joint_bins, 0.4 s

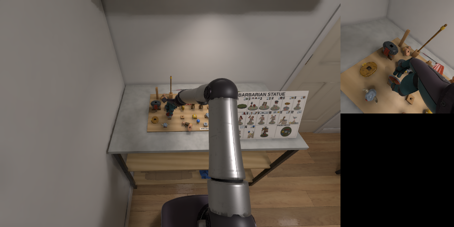R joints 3 64 15 71 12 17 -20, 703 137 69, -14 18 -97, 97 24 -9, 22, tips 15 28 124, 23 65 126, 7 66 125, -10 40 66, -21 39 59. Torso joints 784. Base. Camera 22 152 828, 66 -2 -75, -3 -100 0

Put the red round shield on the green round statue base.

112 126 109 126 124 131 140 60 128 128 128 128 128 128 128 128 128 128 128 128 128 128 128 128 128 128 128
